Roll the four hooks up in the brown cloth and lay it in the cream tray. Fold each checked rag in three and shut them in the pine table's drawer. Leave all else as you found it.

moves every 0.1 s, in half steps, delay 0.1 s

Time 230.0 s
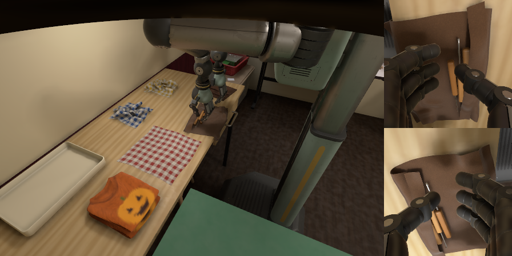C540 R529647487500600500589500454018t500482645i523517646m500517646r477517647e552538546 L509648451500600500411500546017t500517644i523482646m500483646r477482646e481538395

R450494518t500502500r500498500 L461494532t500500501
R463496512t500501500r500499500 L473494525t500496499i500501500m500502499r500502499
R479498508 L485496514t500501500i500499500m500499500r500499500
Lt500501500i500501500m500500501r500500501
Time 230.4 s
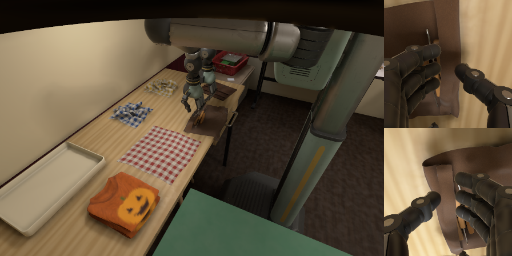C540 R517646492500600500589500454016t500483645i523516646m500516646r477515647e551538545 L500647459500600500411500546014t500516644i523483646m500485646r477484646e482537398

R502498499 Lm500499501r500500501
hold
hold
hold
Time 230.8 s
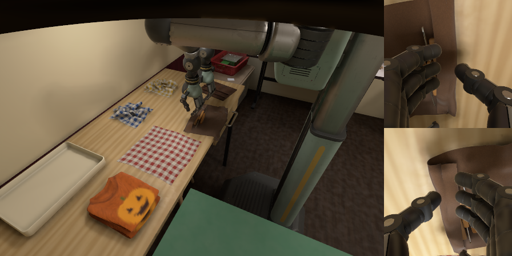C540 R517646492500600500589500454016t500483645i523516646m500516646r477515647e551538545 L499647459500600500411500546016t500517645i523484646m500484647r477484647e482537398

R499504498504500507500 L499504498502500508500
R495510499508500514500 L496508498506500515500
R493514500509500516500 L495510499509500516500
R493516500507500517500 L492510498509500516500
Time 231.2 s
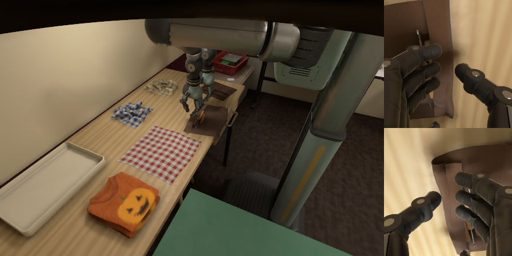C540 R515648492494600503589507454016t500483645i523516646m500516646r477515647e550538544 L498648459493600503412492546016t500517645i523484646m500484647r477484647e482538398

R490518499508500518500e491510489 L492514498508500518500
R491518501508500518500e488508484 L493514500508500518500e500504504
R493516500509500516500 L496514498509500516500
R497516499509500516500 L497512499509500516500
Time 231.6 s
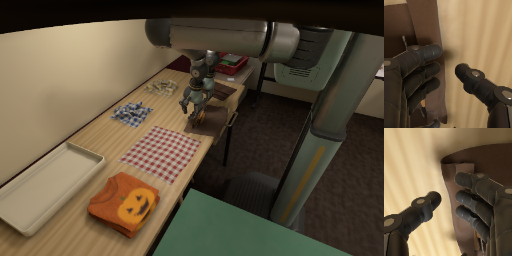C540 R513652492481598510587521455016t500483645i523516646m500516646r477515647e548540542 L496652458480598509413478545016t500517645i523484646m500484647r477484647e482539398

R501518497 L502514499
R502516499 L502512499
R501516502 L502512499
R503516501 L503514501
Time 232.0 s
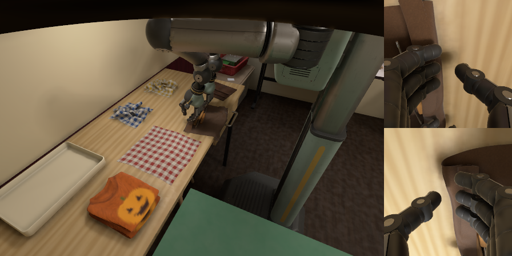C540 R512656492476596513585527456016t500483645i523516646m500516646r477515647e547543540 L496655458475596512415472544016t500517645i523484646m500484647r477484647e482542399

R503514498 L503512501
R502512499 L502508499
hold
hold
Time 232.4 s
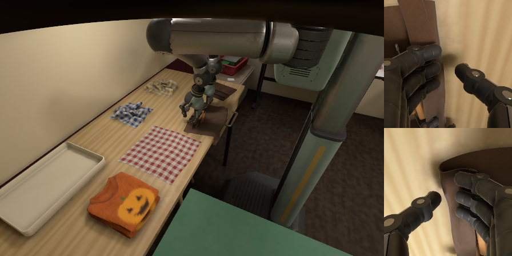C540 R512659492476596513585527456016t500483645i523516646m500516646r477515647e546546539 L496657458475596512415473544016t500517645i523484646m500484647r477484647e482544399

hold
Rr500501500
R502500499 L502500499
R503502498
R505502497 L506502499
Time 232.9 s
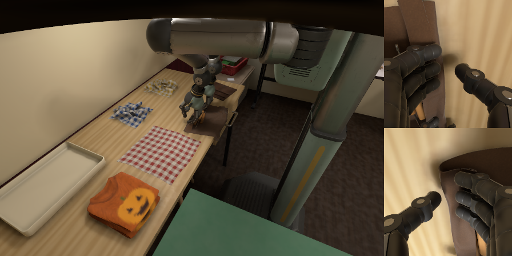C540 R512659492476596513585527456016t500483645i523516646m500516646r477516647e547546539 L496657458475596512415473544016t500517645i523484646m500484647r477484647e482544399

R510500497 L510500497
R513500495 L513500495
R513500495 L512498493r500499500
R512500493 L513498495
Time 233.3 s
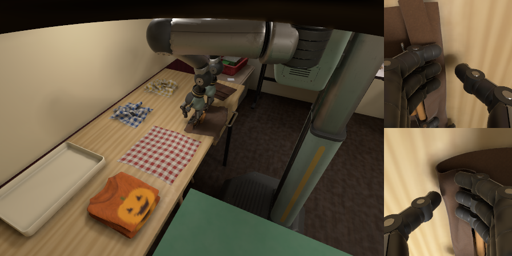C540 R514659491476596513585527456016t500483645i523516646m500516646r477515646e546546539 L497658458475596512415472544015t500517645i523484646m500484647r477485647e482544399

R512498493r500502501 L513500495r500498500
R512498493 L513500495r500499500
R512500493r500503501 L513498495
R512500493 L511498496
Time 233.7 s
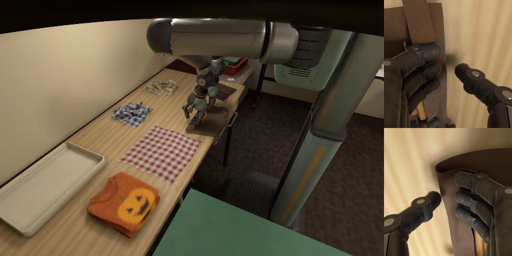C540 R516659490476596513585527456016t500483645i523516646m500516646r477515646e546547539 L499658457475596512415473544015t500517645i523484646m500485647r477485646e482545399

R513500495r500503501 L511500496
R510500497 L510500494
hold
R503498498r500504501
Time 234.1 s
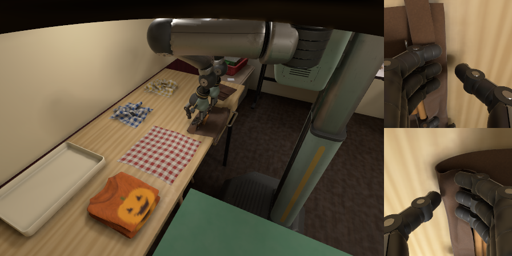C540 R518659489476596513585527455016t500483645i523516646m500516646r477515646e546547539 L502658456475596512415472544015t500517645i523484646m500485647r477485646e482545400

hold
Lm500498499
Lm500498500
Lr500499500
Rr500503501
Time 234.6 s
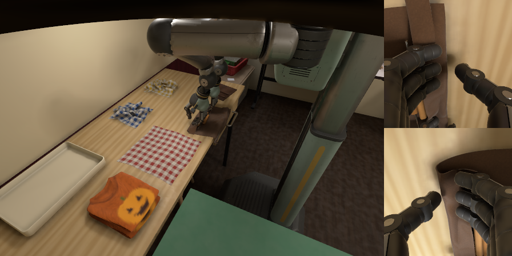C540 R518659489476596513585527456016t500483645i523516646m500516646r477516646e546547538 L502658455475596512415473544016t500517645i523484646m500484646r477485646e482545400

hold
R502490499r500503502 L502492499r500498501
R502480499 L502486499
R502474499r500501501 L503482501m500500501r500499500
R502474499t500498500i500501500m500501500r500500499 L503482501t500502500i500498500m500499500r500499499
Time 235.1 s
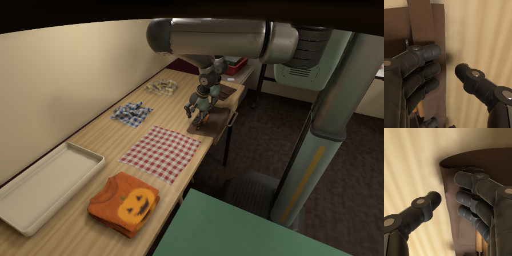C540 R518656489476596513585527456016t500483645i523516646m500516646r477519648e546545539 L502655455475596512415473544017t500517645i523484646m500483647r477483647e482544399

R499480498498500497500r500499498 L499484498498500497500
R497488495496500493500r500499499 L496486493496500493500r500499500
R495492487495500491500t500497500i500502500m500502500r500501499 L491488484495500491500t500502500i500498500m500498500r500498500
R493492481494500490500t500498500r500501500 L488490479494500490500t500502500
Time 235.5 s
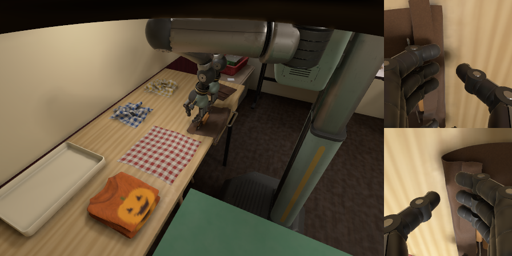C540 R518653488479597511586523455018t500481645i523517646m500517646r477518647e547543540 L501653454479597510414476545019t500519645i523482646m500482647r477482646e482542398

R490492476494500490500t500497500i500503500m500504500r500503500 L486490473493500488500t500503500i500497500m500497500r500497500
R488492472494500490500i500502500m500502500r500502500e488494484 L484490470496500489500t500502500i500498500m500498500r500498500e498482464
R489494469496500489500t500496500i500504500m500504500r500504500 L483492468496500489500t500504500i500497500m500497500r500497500e498484462
R488494468496500489500t500498500i500502500m500501500r500501500 L482492466494500490500t500502500m500498500
